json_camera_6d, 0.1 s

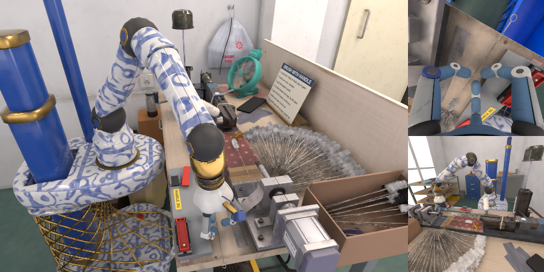R 32 225 629, 11 84 52, -99 15 -3, 20, tips 0 -18 131, 15 9 130, -15 9 130. Camera 1294, -1 -85 -52
{"arm": {"position": [0.032, 0.225, 0.629], "rotation": [0.103, 0.514, -0.852, -0.988, 0.151, -0.028], "gripper": 0.020, "thumb": [0.000, -0.018, 0.131], "index": [0.015, 0.009, 0.130], "middle": [-0.015, 0.009, 0.130]}}

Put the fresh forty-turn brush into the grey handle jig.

{"arm": {"position": [0.031, 0.227, 0.641], "rotation": [0.095, 0.518, -0.850, -0.992, 0.122, -0.036], "gripper": 0.009, "thumb": [0.000, -0.013, 0.128], "index": [0.006, 0.004, 0.125], "middle": [-0.006, 0.004, 0.125]}}
